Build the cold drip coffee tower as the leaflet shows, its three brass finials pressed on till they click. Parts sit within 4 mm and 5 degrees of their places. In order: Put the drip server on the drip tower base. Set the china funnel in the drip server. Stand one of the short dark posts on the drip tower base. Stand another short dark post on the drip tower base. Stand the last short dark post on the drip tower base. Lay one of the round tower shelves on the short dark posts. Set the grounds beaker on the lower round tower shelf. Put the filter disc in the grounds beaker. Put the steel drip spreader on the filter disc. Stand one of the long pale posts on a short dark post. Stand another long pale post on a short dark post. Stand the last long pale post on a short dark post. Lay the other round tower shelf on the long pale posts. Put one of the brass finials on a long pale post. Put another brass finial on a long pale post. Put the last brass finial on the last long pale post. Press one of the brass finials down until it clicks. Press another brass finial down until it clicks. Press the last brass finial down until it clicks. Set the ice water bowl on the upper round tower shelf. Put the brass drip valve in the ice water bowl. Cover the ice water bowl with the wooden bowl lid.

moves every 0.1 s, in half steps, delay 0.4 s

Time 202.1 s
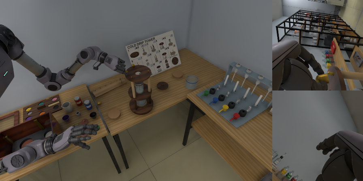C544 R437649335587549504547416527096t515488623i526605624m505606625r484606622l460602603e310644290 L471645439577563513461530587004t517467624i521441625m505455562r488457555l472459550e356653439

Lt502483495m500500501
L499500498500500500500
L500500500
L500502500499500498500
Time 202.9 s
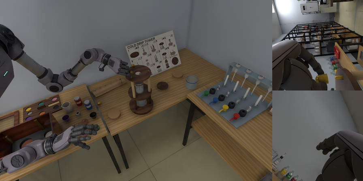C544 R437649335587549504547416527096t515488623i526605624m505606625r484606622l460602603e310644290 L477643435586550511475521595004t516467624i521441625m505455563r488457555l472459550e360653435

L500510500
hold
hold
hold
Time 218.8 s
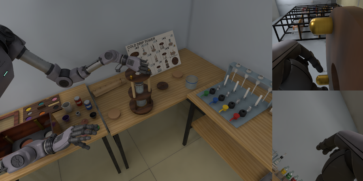C544 R437649335587549504547416527096t515488623i526605624m505606625r484606622l460602603e310644290 L503650446583551525459524588017t515476624i522431626m505456573r489460564l473462558e378644435

hold
hold
hold
Lt504498500i500496500m500500501
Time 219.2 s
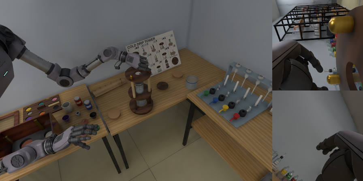C544 R437649335587549504547416527096t515488623i526605624m505606625r484606622l460602603e310644290 L503643446583551525459524588017t515476624i522431626m505457574r489460566l473462559e380643435

Lt528485497i502479500m500501515r500501506l500501502
Lt547465485i505449490m500471545r500494531l501501514
Lt545448469i506439477m500419544r497453553l496478540
Lt518441458i505456477m500399512r492402527l487434536
Lt492453465m500426485r492411501l483419509
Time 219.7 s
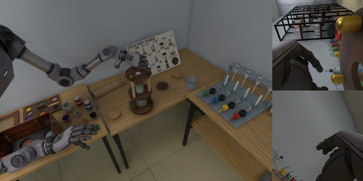C544 R437649335587549504547416527096t515488623i526605624m505606625r484606622l460602603e310644290 L503642446583551525459524588017t516475624i522430626m505457574r489460566l473462559e380643435

Lt485474481i501491491r495450482l487441485
Lt491492496i500499499m500494495
Lt498506505i498521517m500521513r501506505l499496496
Lt495520511i494556529m500569515r504546517l505521513
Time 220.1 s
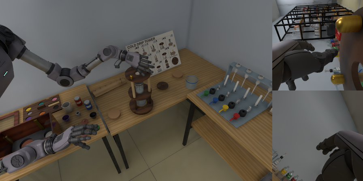C544 R437649335587549504547416527096t515488623i526605624m505606625r484606622l460602603e310644290 L503642446582551525459524588033t572423594i529368607m505382625r485411622l469438602e380643435

Lt485534511i492579521m500595481r508586496l513562511
Lt472543503i493568505m500574454r507583458l515575483
Lt471538495m500532456r503547451l510553461
Lt481523494l504521464
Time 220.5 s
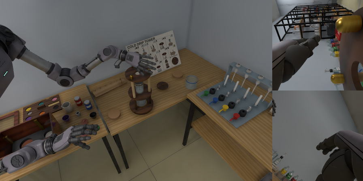C544 R437649335587549504547416527096t515488623i526605624m505606625r484606622l460602603e310644290 L503642446583551525459524588022t558400578i529366606m505358612r481364605l456380587e380643435

Lt491510497m500501493r500502492
Lt493505495r500500494l500501494
L500498500496500506500t493505496i501490504
L503492501486498519500t494505496i501489504
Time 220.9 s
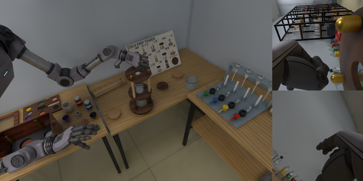C544 R437649335587549504547416527096t515488623i526605624m505606625r484606622l460602603e310644290 L503642446583551525459524588000t532444586i521452625m505456581r489459578l473459578e380643435

L504488505479496528500t494506496i501488505l500500499
L505488507478494531500t495505495i501486505
L504490505479494533500t495505496
L504488505477496533500t495505495i501485506
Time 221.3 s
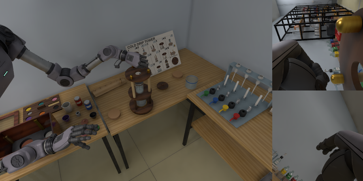C544 R437649335587549504547416527096t515488623i526605624m505606625r484606622l460602603e310644290 L503642446582552524459524588000t531452586i520463620m505457575r489461567l473463560e381643436

L505490507476496531500t495506495i501484506
L505490507476494531500t496506496i501483507
L504490505477496533500t496506496
L506490504477496533500
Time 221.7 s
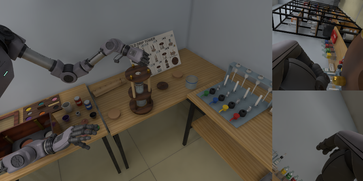C544 R437649335587549504547416527096t515488623i526605624m505606625r484606622l460602603e310644290 L503641447567572517450528582000t531454586i519465619m505457574r489460566l473463559e388637438

L507492506478496531500i501486505
L505492507478494531500t498501498i500498500
L505492507480494530500t498500498i500501499
L505492507479496528500t498500499i500502499
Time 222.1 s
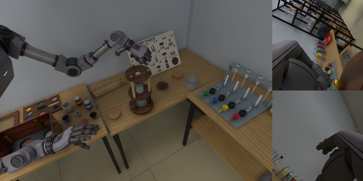C544 R437649335587549504547416527096t515488623i526605624m505606625r484606622l460602603e310644290 L503639447548588504440529575000t531456584i520462620m505457574r489460566l473463559e396629442

L504494505485498521500t498499499i500503499
L502498504493498509500t498499499i500502500
L499500498t498499499
L499500498500500500500t498499499i500503499
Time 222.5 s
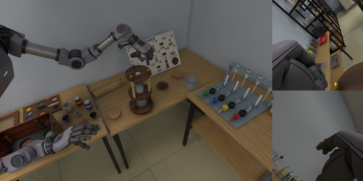C544 R437649335587549504547416527096t515488623i526605624m505606625r484606622l460602603e310644290 L504638448527596491431526568000t526459581i521450625m505457574r489460566l473463559e403619445

Lt498499499i500501500
hold
L500510500
L501526497t499499500
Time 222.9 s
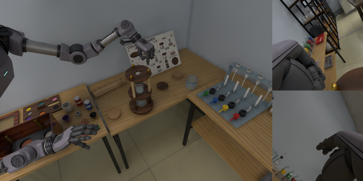C544 R437649335587549504547416527096t515488623i526605624m505606625r484606622l460602603e310644290 L504637449518597484428524565000t524458581i520452625m505457574r489460566l473463559e406613447

L501536497
L501534497
L500528500
L496524502
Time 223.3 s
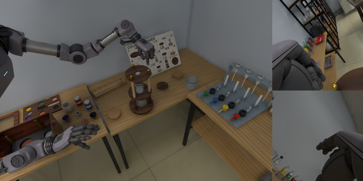C544 R437649335587549504547416527096t515488623i526605624m505606625r484606622l460602603e310644290 L504638449518597484428524565000t522457581i520453625m505457574r489460566l473463559e406613447

L494522500
L489528500
L485536500
L481544501
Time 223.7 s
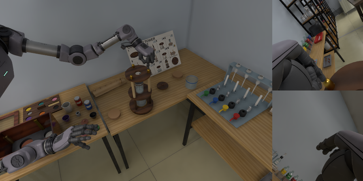C544 R437649335587549504547416527096t515488623i526605624m505606625r484606622l460602603e310644290 L504645448517597484428524565000t521456581i520453625m505457574r489460566l473463559e405614446

L478552500
L475562497
L475566497i500503499
hold
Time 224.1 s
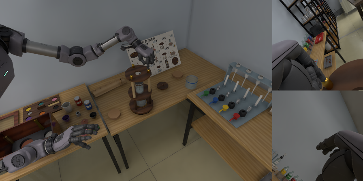C544 R438649335587549504547416527096t515488623i526605624m505606625r484606622l460602603e310644290 L504646448519597484429525565000t521456581i520452625m505457574r489460566l473463559e404617446

hold
Li499506498
Li499507498
L482552494i499508497
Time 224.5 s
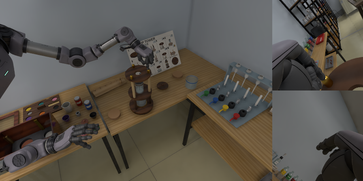C544 R438648335587549504547416526096t515488623i526605624m505606625r484606622l460602603e310644290 L503646449521596483429527565000t521456581i521449626m505457574r489460566l473463559e402619447

L493528494i499509497
L500502496
L503472497504502505500i500504498
L485456489503506501500
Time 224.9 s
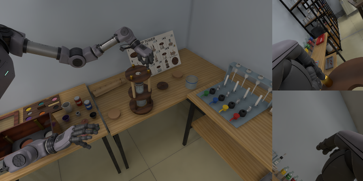C544 R438649335587549504547416526096t515488623i526605624m505606625r484606622l460602603e310644290 L503646449521596482429528565000t521456581i521450625m505457574r489460566l473463559e402619447

L447460472502512499500i500498501
L412484459501516502500i500495502
L399500453499518503500i500496502
L412508459498518501500
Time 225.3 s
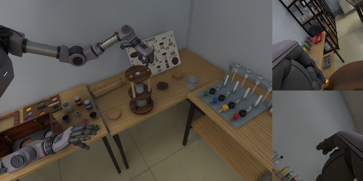C544 R437649335587549504547416527096t515488623i526605624m505606625r484606622l460602603e310645290 L503642448518597483429524566000t521456581i520458622m505457574r489460566l473463559e405616447

L438516471498514501500
L463524483499510503500
L484530492
L495530498
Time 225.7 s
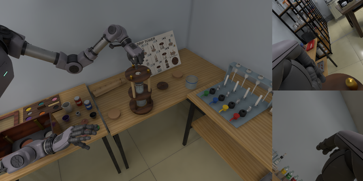C544 R437649335587550504547416527096t515488623i526605624m505606625r484606622l460602603e310644290 L485639439516597482437524574000t521456581i520454624m505457574r489460566l473463559e396628446

L496528500500500500500
L492526501
L488534503
L486544502
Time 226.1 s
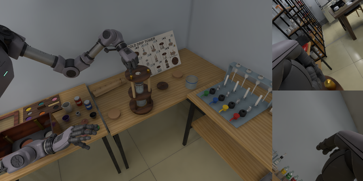C544 R437649335587549504547416527096t515488623i526605624m505606625r484606622l460602603e310644290 L478644436514597481441524577000t521456581i520453624m505457574r489460566l473463559e389634445

L482552503
L481556501i500501500
L481558501i500501500
Li500501500
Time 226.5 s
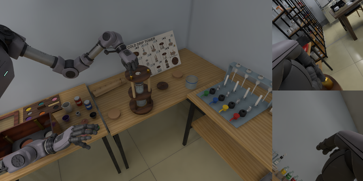C544 R438648335587549504547416526096t515488623i526605624m505606625r484606622l460602603e310644290 L478646436516597481441525577000t521456581i520452625m505457574r489460566l473463559e387636445

hold
L484556498i500503499
Li499506498
Li499507498
